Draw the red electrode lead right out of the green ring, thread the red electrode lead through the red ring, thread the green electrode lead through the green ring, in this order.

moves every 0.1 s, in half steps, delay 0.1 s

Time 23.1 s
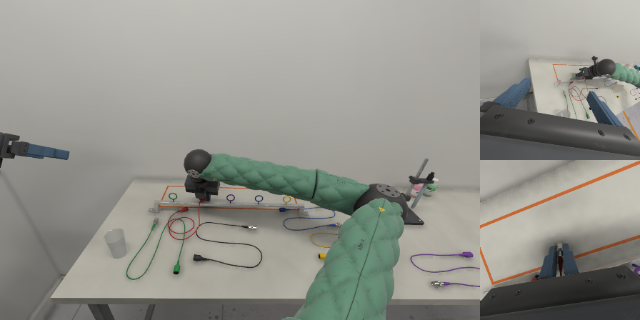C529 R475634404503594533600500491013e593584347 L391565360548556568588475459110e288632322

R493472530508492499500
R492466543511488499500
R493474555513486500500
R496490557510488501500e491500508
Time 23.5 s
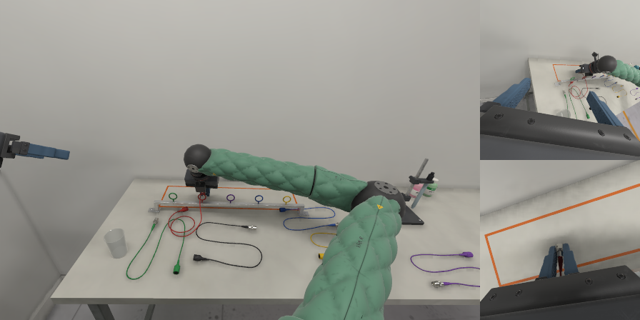C529 R474629411502592539600500497013e592582348 L391565360548556568588475459110e288632322

R499510548507492501500
R499522533504496501500
R500522518
R502520510
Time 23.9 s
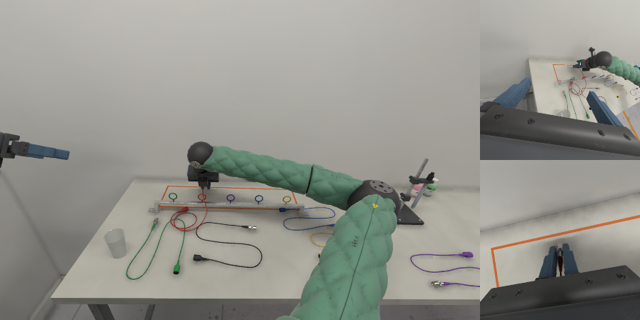C529 R473632422498590543600500503013e590584349 L391565360548556568588475459110e288632323

R502512504
R500502500500500500519
hold
hold
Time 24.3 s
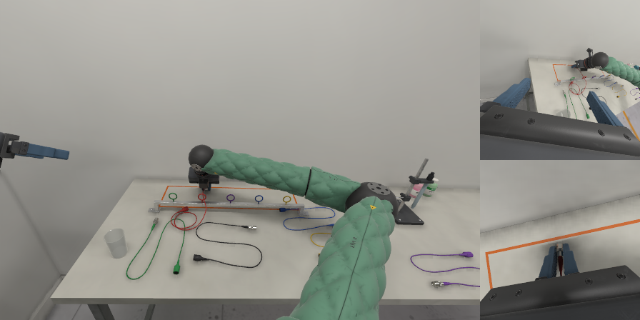C529 R473634423498590544600500503013e590585349 L391565360548555568588475459110e288632322

hold
hold
hold
hold
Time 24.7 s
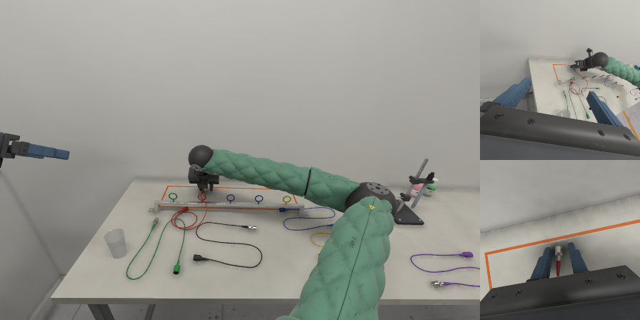C529 R473634423499590544600500503032e589585349 L391565360548556568588475459110e288632322

hold
R501494498500500500496
R500484497
R500468494
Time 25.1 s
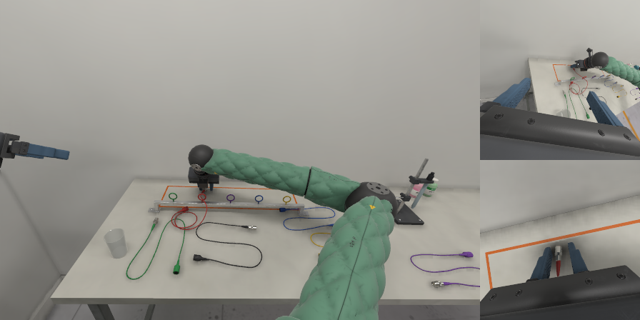C529 R473634423499590543600500503032e589585349 L391565360548556568588475459110e288632322

R499446492
R496426489e495466503
R492412485
R488408477
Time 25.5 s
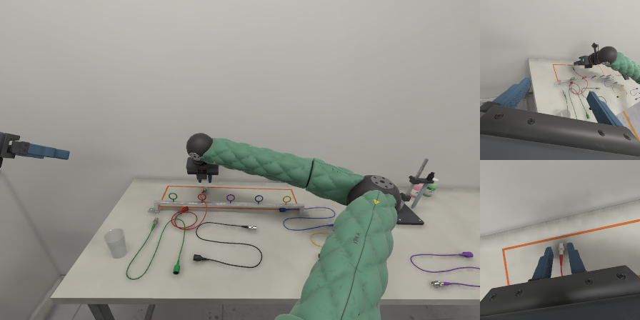C529 R472621422498590544600500503028e589579349 L391565360548556568588475459110e288632322

R476420457497500500500
R465440439493500499500
R456462424490500499500
R453486416490502499500e466486521
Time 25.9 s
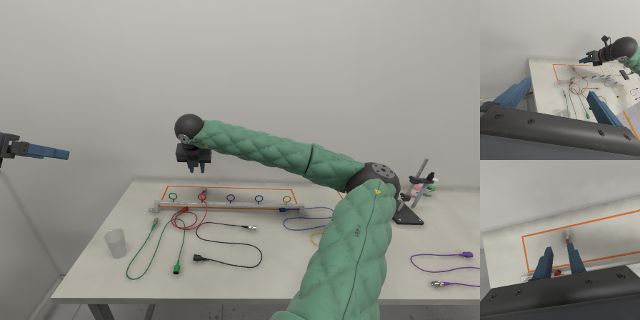C529 R465605411499591541600500503028e586571351 L391565360548556568588475459110e288632322

R450496414490502499500e465488523
R448498412489502501500e461492525
R450498414489502501500
R451500415490502499500
